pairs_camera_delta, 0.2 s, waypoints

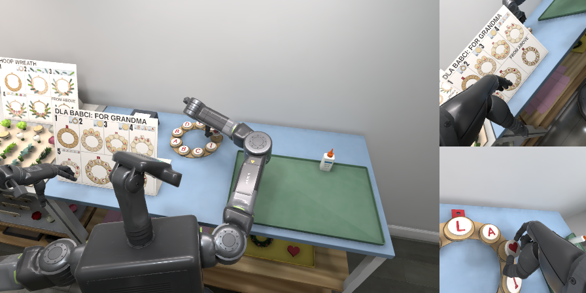R -16 -58 1245, 1 71 71, 83 -40 38, 22, tips 17 21 107, 17 71 107, 6 45 62, -10 42 56, -22 42 51. L -532 144 899, 4 68 73, -52 64 -57, 96, tips 15 12 123, 21 -106 124, 4 -106 125, -13 -107 122, -28 -104 102. Base. Camera 880, -1 -70 -71

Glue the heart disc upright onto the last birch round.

R: position x=+0 y=+0 z=+1 rotation rx=+0.2 ry=-0.1 rz=+0.0 grip=-15 thumb thumb_x=+1 thumb_y=+6 thumb_z=-1 index index_x=+1 index_y=-6 index_z=-2 middle middle_x=+0 middle_y=+0 middle_z=+0 ring ring_x=+0 ring_y=-1 ring_z=+1 little little_x=+0 little_y=+0 little_z=+0 | L: position x=+0 y=+0 z=+0 | base forward=+0 left=+0 turn_left=+0.0
